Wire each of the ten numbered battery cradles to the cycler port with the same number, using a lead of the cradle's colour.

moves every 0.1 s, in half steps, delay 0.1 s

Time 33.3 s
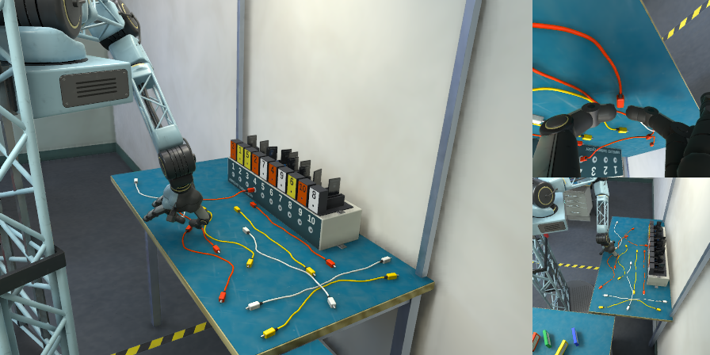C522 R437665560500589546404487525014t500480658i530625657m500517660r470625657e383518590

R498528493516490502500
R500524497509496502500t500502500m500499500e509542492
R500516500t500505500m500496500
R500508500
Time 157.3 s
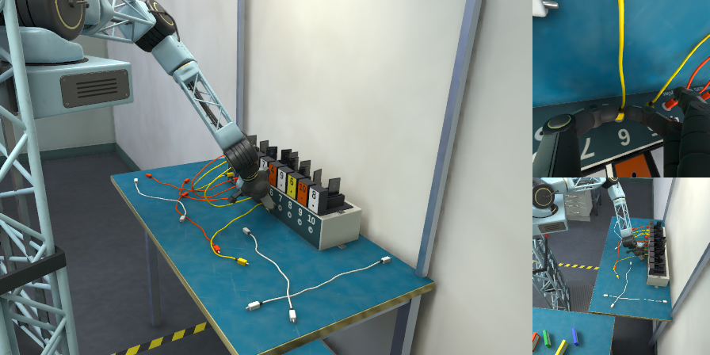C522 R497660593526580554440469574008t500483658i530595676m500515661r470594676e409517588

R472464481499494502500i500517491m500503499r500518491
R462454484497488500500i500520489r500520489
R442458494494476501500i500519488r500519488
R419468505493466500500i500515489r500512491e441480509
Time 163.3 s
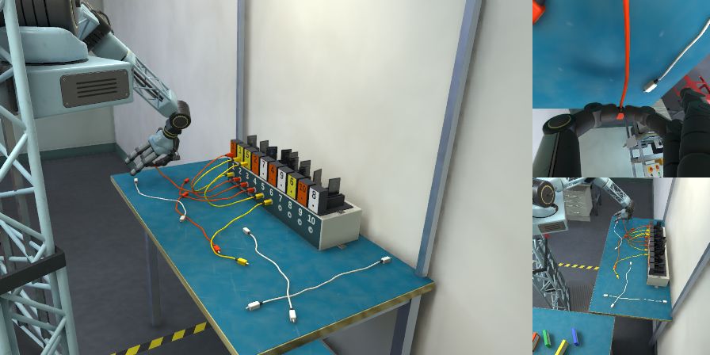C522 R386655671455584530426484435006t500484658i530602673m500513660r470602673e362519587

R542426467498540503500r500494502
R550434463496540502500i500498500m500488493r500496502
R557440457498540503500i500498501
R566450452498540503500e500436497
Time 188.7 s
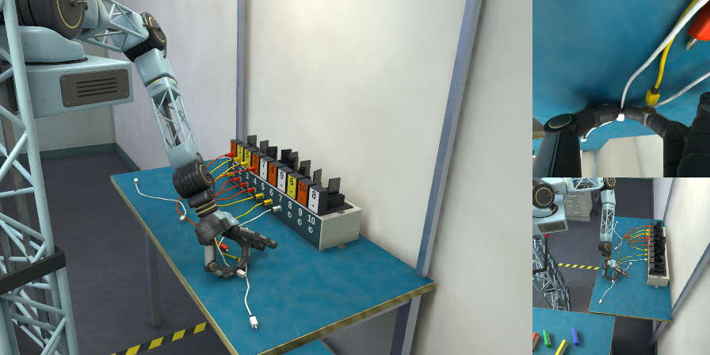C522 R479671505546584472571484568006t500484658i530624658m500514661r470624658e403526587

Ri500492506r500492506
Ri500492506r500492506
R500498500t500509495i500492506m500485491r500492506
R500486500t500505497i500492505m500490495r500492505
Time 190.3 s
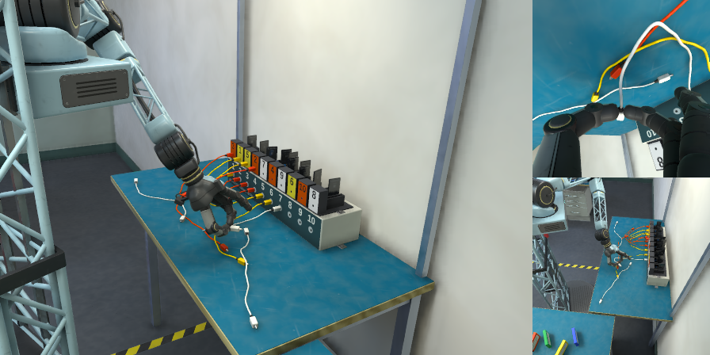C522 R472652536553585505524479595006t500484658i530595676m500513661r470594676e370517589

R498486596506462502500t500507496i500499500m500488493
R501488598504462501500t500508496m500487493r500499500
R501486598504462501500t500509495m500486492e476500495
R505486596506462502500e491500498
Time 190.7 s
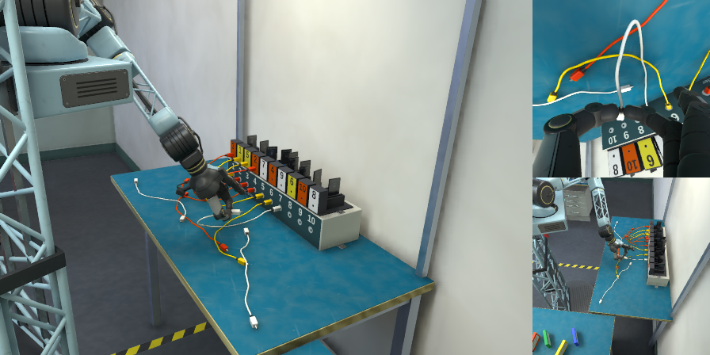C522 R471649559548585523495476597006t500484658i530594676m500514661r470594677e363514588

R509484594506462502500e504498501
R513484592506462502500e516500502
R513484592505462504500e520500503
R517484590505462504500
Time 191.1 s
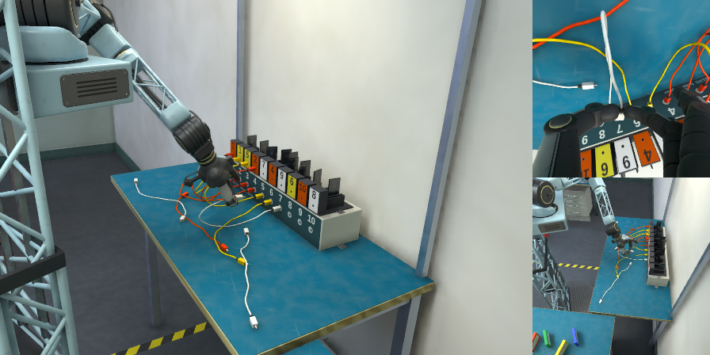C522 R473646576539584536473473592006t500484658i530594676m500514661r470594676e364514588

R520484587505464504500
R521486576505468504500
R521490566503472502500e529504504
R519498549502482501500
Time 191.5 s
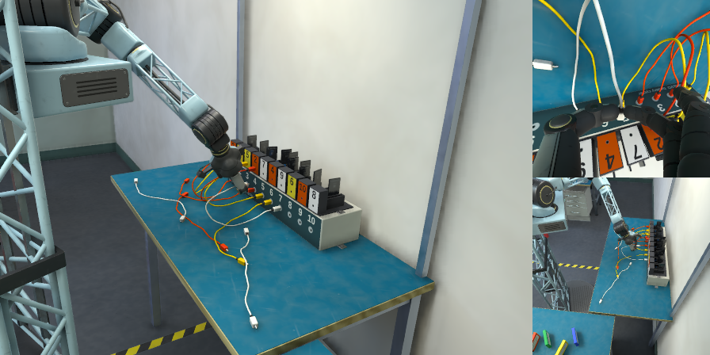C522 R476643593527584546452470582006t500484658i530594676m500514661r470594676e370513589

R518506533502490501500t500507496m500487493
R512506514502496501500m500488494
Rt500504498i500500501m500492496
R500500500
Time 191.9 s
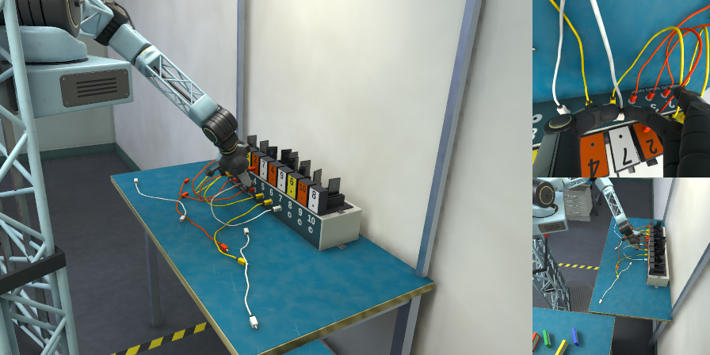C522 R479644599523584548446469579006t500484658i530594676m500514661r470594676e374514590

R500500500
Ri500500499r500501500
R508494503
R514486508
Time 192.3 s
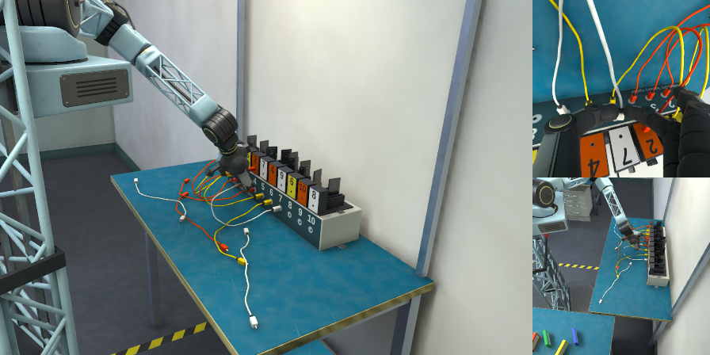C522 R479644599523584549446469579006t500484659i530594677m500513661r470595676e375514590

R524480515501502498500
R531478518
R531480518e519492502
R528488516
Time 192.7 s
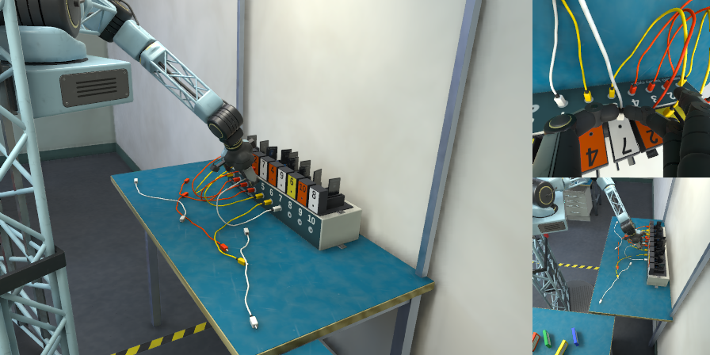C522 R484640603524584549447469579006t500484659i530594676m500513661r470595676e378511590

R519496512
R516498509
R511500506
R509500504
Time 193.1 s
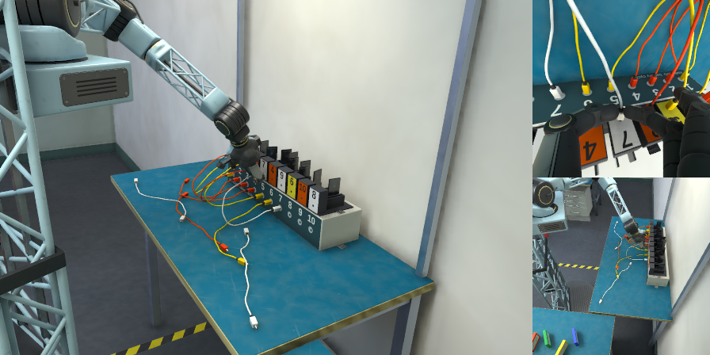C522 R488639605524584549447469579006t500484659i530594676m500513661r470595676e381511590

R505500504
Rt500505497i500501500
Rt500506497m500490495
Rt500506496m500489494
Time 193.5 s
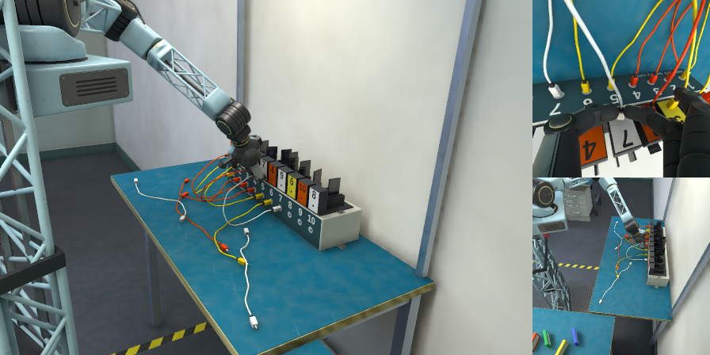C522 R489639605524584549447469579006t500484659i530595675m500513661r470595676e382511590

Rt500507496i500499501m500487493
Rt500508495m500486492
Rt500509495
R505502504501498498500t500513492i500502499m500479487r500501499
R508502506501496498500t500516490i500501499m500475483
R513502510501494498500i500501500
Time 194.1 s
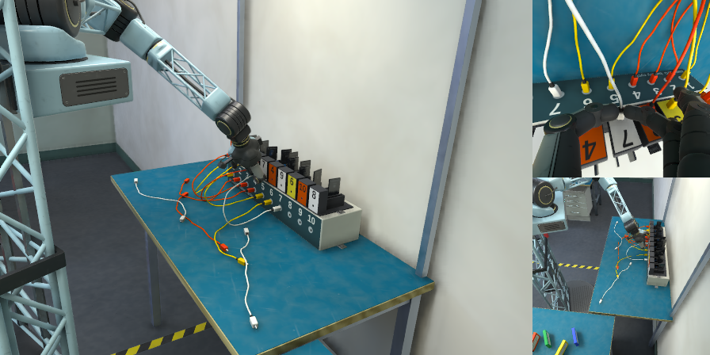C522 R489639606524583549446469578006t500484659i530595676m500513661r470595676e382512590

R515500514501494498500i500499500m500474483r500499500
R518500516501494498500
R518500516501494498500
R515502514
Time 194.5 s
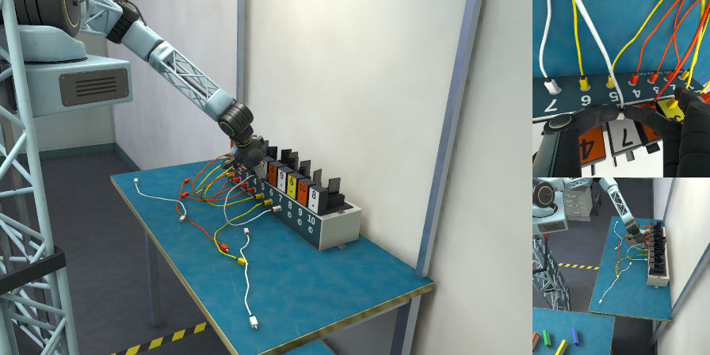C522 R491639607523583551443470576006t500484659i530595676m500514661r470595676e383512590

hold
R515500514
hold
Rm500475484
R508500509t500508496m500487493
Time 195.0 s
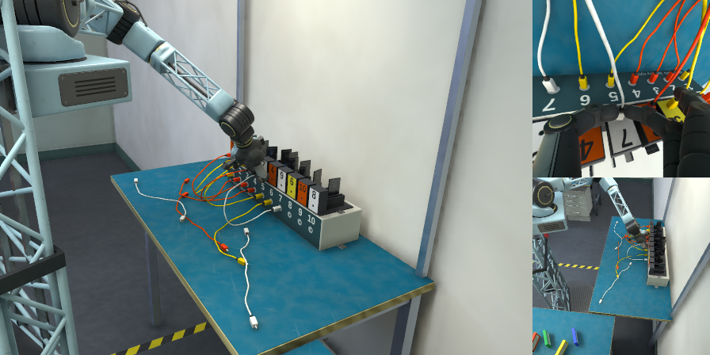C522 R491640607523583551442470576006t500484658i530595676m500514661r470594676e384513590

R496500502t500499500m500499500
R491500498m500501500e488508499
R492502497500498500500t500499500e493506500
R490496493t500499500m500502500e493500500
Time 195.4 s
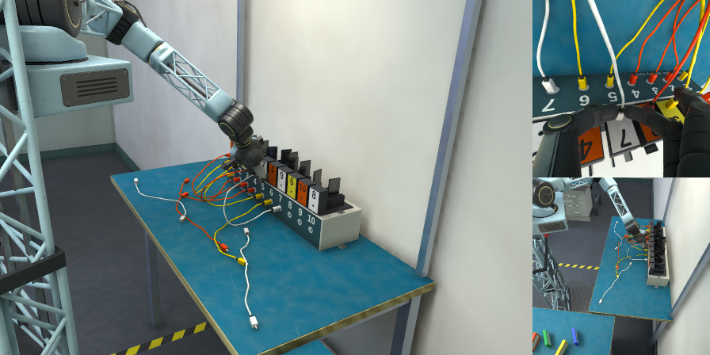C522 R490640607523583551442470575008t500483659i530595676m500514661r470594676e383513590

R488484486t500497500i500507497m500503500r500507497e490490500
R484470475500496500500i500518490m500503499r500515492e484482501
R485460466499490502500t500498499i500518490r500522488e493476502
R494466458494482501500i500516490m500501499r500519488e504492501
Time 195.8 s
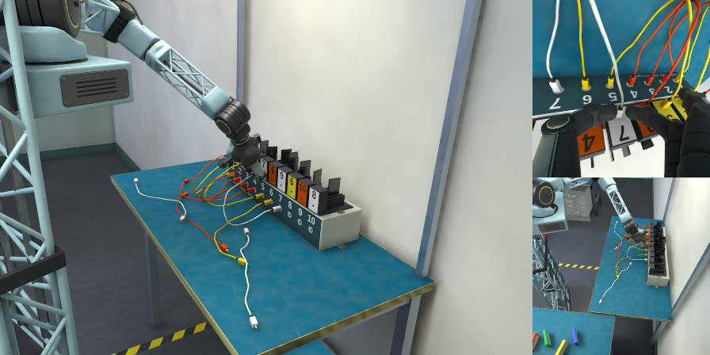C522 R487636603522583552440470574012t500481659i530605671m500517661r470604671e380512590

R500488450492472501500i500512492r500515489
R501508448490464500500i500510492r500509493
R501516451488462499500i500508493r500506495
R500520450488462499500
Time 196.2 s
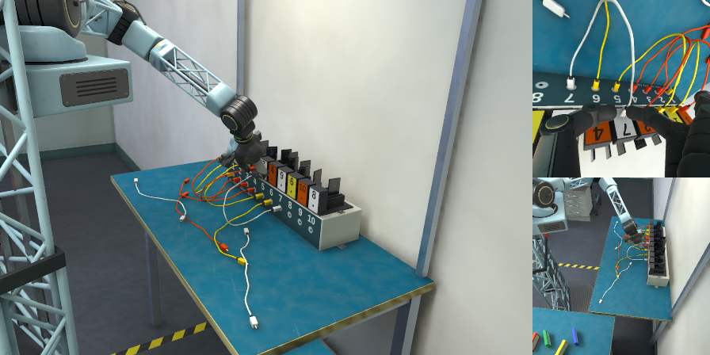C522 R486634592510586550424475560013t500481658i530621660m500517660r470623658e384516590

R501520448490462497500r500501499e523556492
R501522446490462497500i500502499e520560490
R501522446491462496500e518558489
R499522444491464496500e517556488
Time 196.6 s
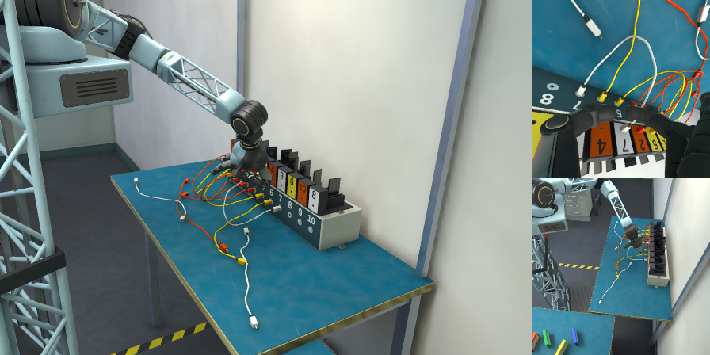C522 R486638583501589545411480541013t500481658i530625656m500517660r470624657e387524589

R500522443491464496500e515558486
R501522446492464494500
R501520448492462494500e517542488
R501520451492462494500e523522492
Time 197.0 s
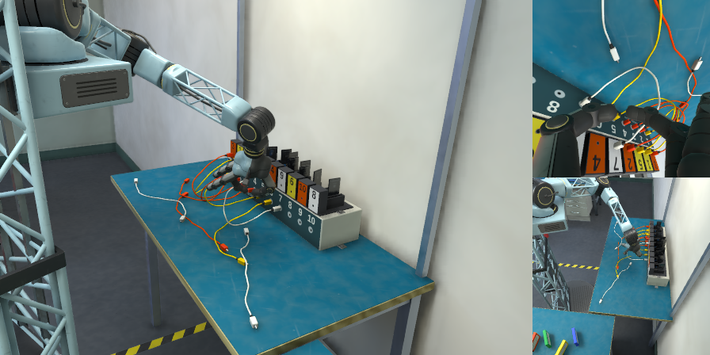C522 R486642571494592539403486518013t500481658i530625657m500517660r470624657e390536586

R502520454493462492500e528502499
R501528456493464492500e530494500
R499536457493466492500e527502498
R501550468495476494500e532500497
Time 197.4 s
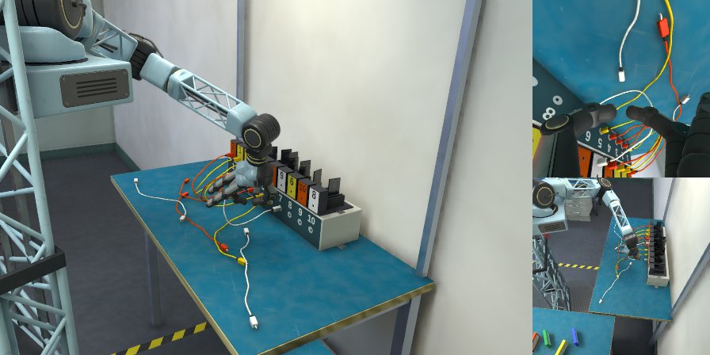C522 R486648561489594531401492489013t500481658i530625657m500517660r470624657e397539585

R500562483497488498500e528508496
R501560498
R500550500
R500532500
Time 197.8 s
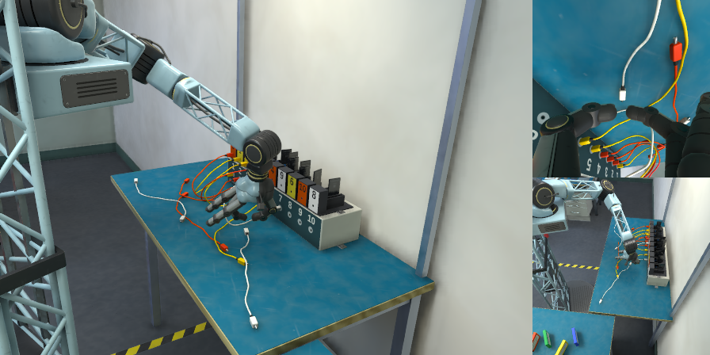C522 R486659559488595530402493483013t500481658i530625657m500517660r470624657e401541584

hold
hold
hold
hold
R498504499506498502500
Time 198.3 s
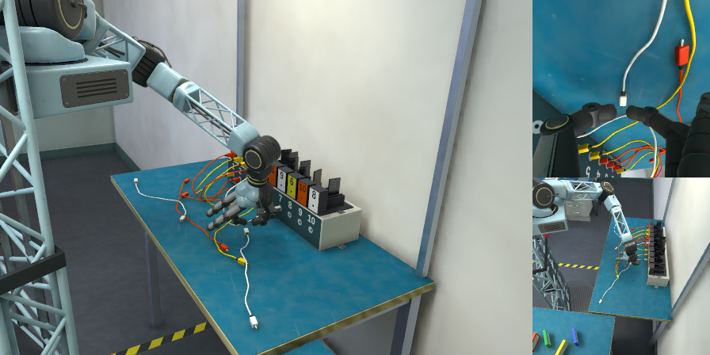C522 R486662559488595530402493483013t500481658i530625657m500517660r470624657e402543583

R498510496514494508500
R499514492519490512500e572500487
R502516491522490514500e594488485
R500522493522490514500e588500479
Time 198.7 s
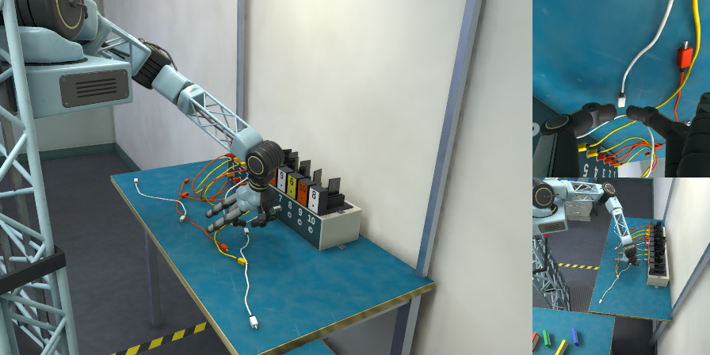C522 R485664558483592536403490479013t500481658i530625657m500517660r470624657e409543582

R499526494518490513500e569518474
R498526496511492508500e541524478
R500524497t500501500m500498500
R498518499502500501500t500505500m500495500
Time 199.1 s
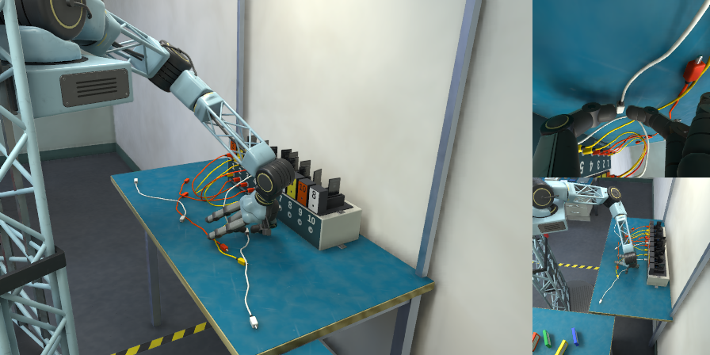C522 R485668557473585546405485471013t500481658i530625657m500517660r470624657e423545577

hold
Rm500495500
Rt500499500m500499499
Rt500502498i500498502m500492496r500498502
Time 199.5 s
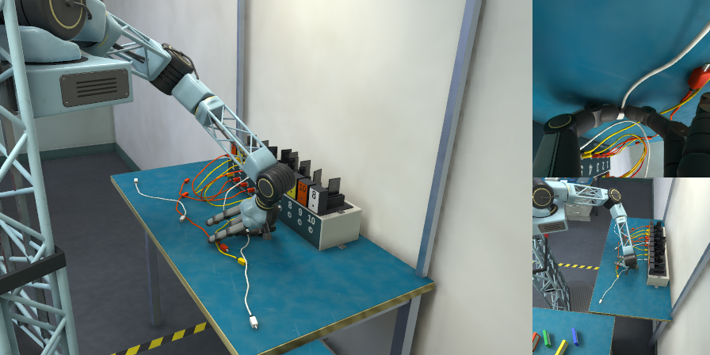C522 R485671557472584546406485471007t500484658i530625657m500514661r470624657e424546577

Rt500507495i500495505m500486491r500493506
Rt500511493i500491507m500481488
Rt500511494i500491507r500492506
R500498500t500510494i500492506m500483490r500492506
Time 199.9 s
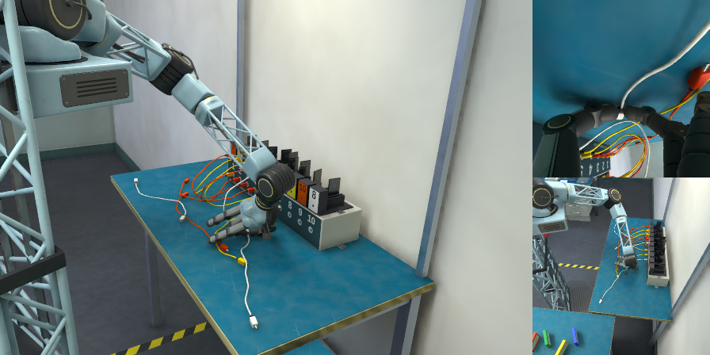C522 R485671557472584546406485471006t500484658i530618662m500513660r470619662e424546577

R500484500t500507497i500492506m500488494r500492506
R500468500t500505498i500492505m500492496r500492505
R500448500i500492505r500492505
R501438498500502500500i500492505r500492505
